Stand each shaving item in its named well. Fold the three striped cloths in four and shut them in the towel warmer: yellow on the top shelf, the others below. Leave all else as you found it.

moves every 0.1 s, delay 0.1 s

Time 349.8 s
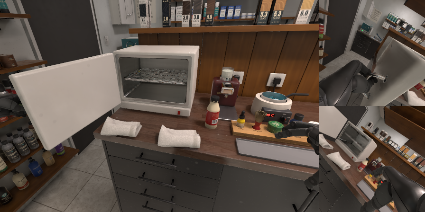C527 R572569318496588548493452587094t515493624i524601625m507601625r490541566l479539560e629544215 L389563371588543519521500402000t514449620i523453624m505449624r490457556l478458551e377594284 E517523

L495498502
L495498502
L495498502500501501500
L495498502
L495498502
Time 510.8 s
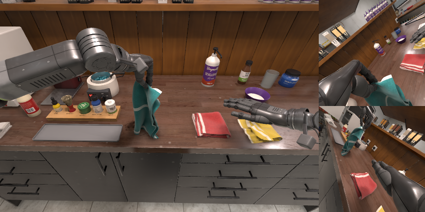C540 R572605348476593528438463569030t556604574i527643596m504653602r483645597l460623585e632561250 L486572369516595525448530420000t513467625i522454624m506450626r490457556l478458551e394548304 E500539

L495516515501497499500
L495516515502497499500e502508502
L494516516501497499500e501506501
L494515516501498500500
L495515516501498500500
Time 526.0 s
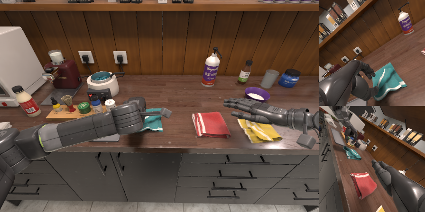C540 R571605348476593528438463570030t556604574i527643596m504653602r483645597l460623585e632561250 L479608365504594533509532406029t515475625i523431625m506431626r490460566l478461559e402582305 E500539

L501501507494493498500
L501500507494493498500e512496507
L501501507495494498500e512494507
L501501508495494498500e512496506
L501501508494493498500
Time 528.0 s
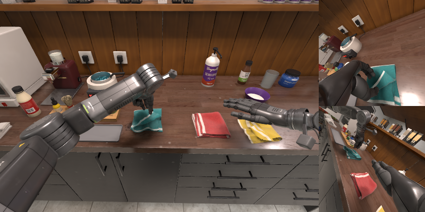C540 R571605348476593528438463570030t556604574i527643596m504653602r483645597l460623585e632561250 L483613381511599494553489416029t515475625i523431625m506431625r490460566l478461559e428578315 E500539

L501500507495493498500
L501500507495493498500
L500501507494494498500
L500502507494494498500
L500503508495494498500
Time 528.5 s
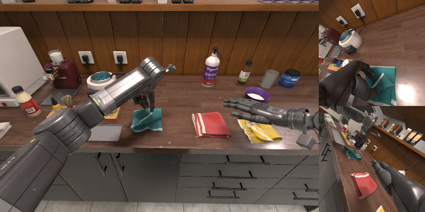C540 R571605348476593528438463570030t556604574i527643596m504653602r483645597l460623585e632561250 L483614384515598485562479425029t515475625i523431625m506431625r490460566l478461559e435576316 E500539

L501505506495494498500
L501512503497496499500
L501519500499498500500
L500521498500499500500
L500518498
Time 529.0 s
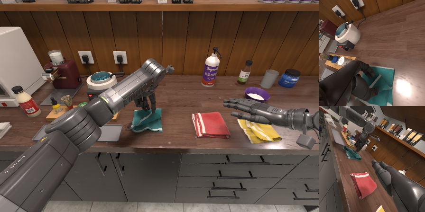C540 R571605348476593528438463570030t556604574i527643596m504653602r483645597l460623585e632561249 L484620386518596480567473431029t515475625i523431625m506431625r490460566l478461559e442575317 E500539

L500512498
L500508498
hold
L499501499
hold
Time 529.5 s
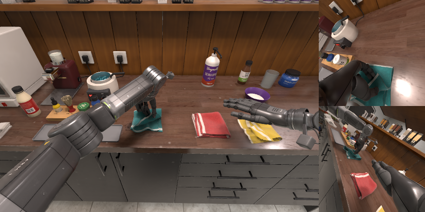C540 R571605348476593528438463569030t556604574i527643596m504653602r483645597l460623585e632561249 L485625386519596481567473431029t515475625i523431625m506431625r490460566l478461559e443578316 E500539

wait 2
L499500498t500494500i500504500m500505500
L500501498
Lt500494500i500504500m500505500
Lt500495500i500504500m500505500
Lt500495500i500504500m500505500
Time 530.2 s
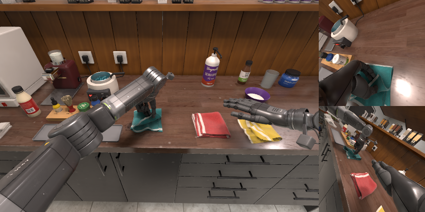C540 R571605348476593528438463570030t556604574i527643596m504653602r483645597l460623585e632561249 L485626386519596481567473431020t515470625i523435625m506435625r490460566l478461559e443579316 E500539

L499499499t500495500i500504500m500505500
Lt500495500i500504500m500505500
Lt500495500i500505500m500505500
Lt500495500i500505500m500505500
Lt500495500i500505500m500505500
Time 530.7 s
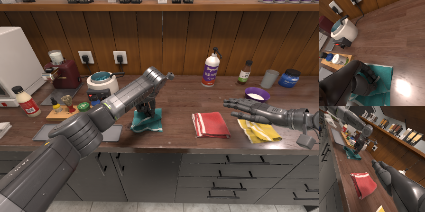C540 R571605348476593528438463570030t556604574i527643596m504653602r483645597l460623585e632561249 L485626386519596481567473431005t515462625i523441625m506443625r490460566l478461559e443579316 E500539

Lt500494500i500505500m500505500
Lt500494500i500505500m500505500
Li500505500m500506500
Lt500495499i500506499
Lt500491498i499504499m499504498
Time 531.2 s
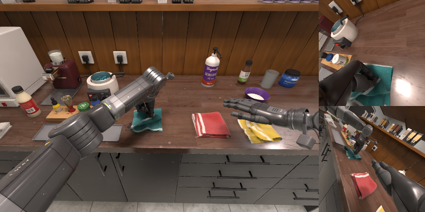C540 R571605348476593528438463569030t556604574i527643596m504653602r483645597l460623585e632561249 L485626386519596481567473431000t515457626i524448626m507449627r490460566l478461559e443579316 E500539

Lt501482494i498507497m499507495r500500498l501499498
Lt502474490i497510496m499511493r500500497
Lt502474489i496511495m499512493r500500497l501499497
L499500499499500499500m498511494r500500497
L499500498499501499500i496512495r500500497l500500498
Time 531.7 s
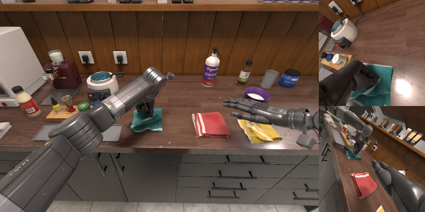C540 R571605348476593528438463569030t556604574i527643596m504653602r483645597l460623585e632561249 L485626386519596481567473431000t517454625i525449626m507451626r490460563l479460557e443579316 E500539

L499500498498502498500r500500497l500500498
L500501498498502498500r500500497l500500498
L500502498498502498500r500499497l500499498
L500501497498502498500t503482492m502506496l500499498
L500501497498502497500r500499498l500499498
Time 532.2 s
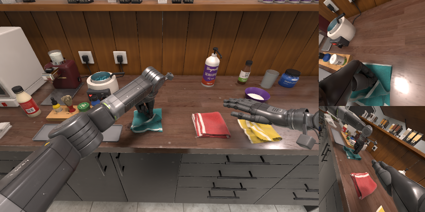C540 R571605348476593528438463570030t556604574i527643596m504653602r483645597l460623585e632561249 L486627386521595477565469430000t515448623i525448626m503456623r490460559l479460554e443579316 E500539

L501501496497502497500m502505497l500499498
L502501493498503498500r499499499
L503499491498503499500m501505497r499499499
L502499490498503499500r500499499
L503499490498504498500r500499499
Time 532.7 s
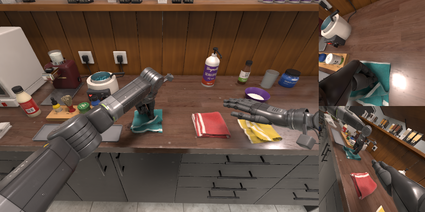C540 R571605348476593528438463569030t556604574i527643596m504653602r483645597l460623585e632561249 L487628383523593472560464429000t516447623i525448626m506459621r490458557l478458551e442580315 E500539

L503500490498504498500e494501500
L503500490498503498500
L503499490499503499500
L503500489499504499500
L503500489499504499500
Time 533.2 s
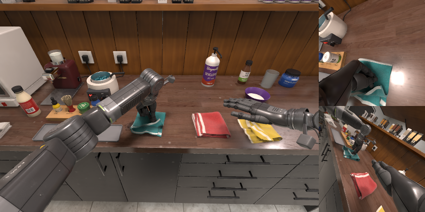C540 R571605348476593528438463570030t556604574i527643596m504653602r483645597l460623585e632561249 L489627378524592468555460426000t516447623i525448626m506459621r490457556l478458551e439581315 E500539

L503500488499503499500
L503499488500503500500
L503499488500504500500
L502499488500504500500
L502500488499504500500
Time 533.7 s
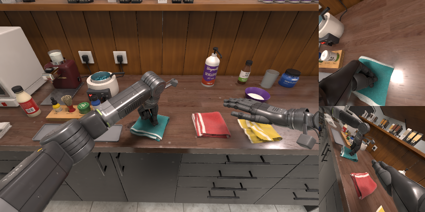C540 R571605348476593528438463569030t556604574i527643596m504653602r483645597l460623585e632561249 L491628373522591466550460423000t516447623i525448626m506459621r490457556l478458551e436584314 E500539

L502500490
L502499492500502500500
L501499494
L500499496500501500500
hold
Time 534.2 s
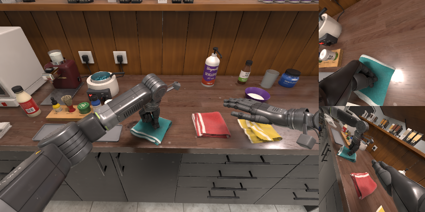C540 R571605348476593528438463570030t556604574i527643596m504653602r483645597l460623585e632561250 L492628369521591465547459421000t516447623i525448626m506459621r490457556l478458551e435586313 E500539

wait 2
L499497499501501500500
L499493498503501501500
L499489498504502502500
L499486498506502503500
L499484498506503503500e495490503
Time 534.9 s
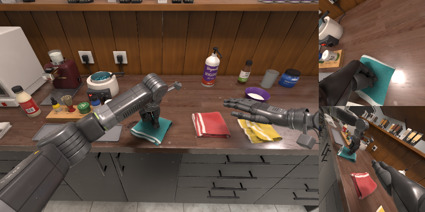C540 R571605348476593528438463569030t556604574i527643596m504653602r483645597l460623585e632561249 L492626368518593467546462419000t516447623i525448626m506459621r490457556l478458551e434585314 E500539

L499484498506503503500e494488503
L499485498506503503500e494487503
L499485498507503503500t499509502i499501499m501491504r500500501l501501501e495489503
L499485497506503503500t499510502r500501505l501502504e497490503
L500485497506503503500r500502507l501502506e497492502
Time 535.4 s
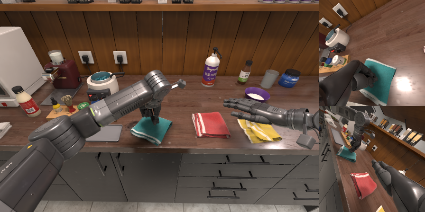C540 R571605348476593528438463570030t556604574i527643596m504653602r483645597l460623585e632561250 L492619368512597477543474413000t516447623i525448626m505459621r490457556l478458551e431580315 E500539

L500486498505502502500t499505500i498504499m500493504e498491502
L499489498505502502500t498507501i499503500m500492505e497490502
L499491498t498506501e497489502
L499494499502501501500m499492505e499491502
L499496499t498506501e500494501
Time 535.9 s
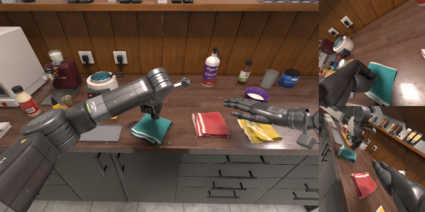C540 R571605348476593528438463569030t556604574i527643596m504653602r483645597l460623585e632561250 L492613368507599485541484410000t516449621i525448626m505460620r490459563l479460557e429575316 E500539

Li500501500m499491506
Lr500500499l500500499
Lt498505501i500501500
Lt497505501m498491506r500500498l500500499
Ll500500499 B496499500
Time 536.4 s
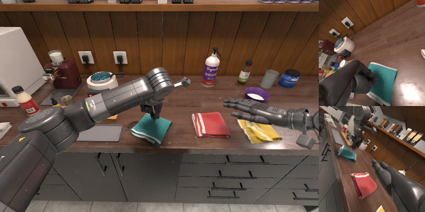C540 R571605348476593528438463570030t556604574i527643596m504653602r483645597l460623585e632561250 L492613368506599486540485410000t516450620i526449626m505461620r490459562l479460556e428574316 E500539

L499499499t497505501m498490506 B484495499
Lr500499499 B469490499
Lt497505501i501500500 B457486498
B451485498
Lt496505501i500499500 B453485498
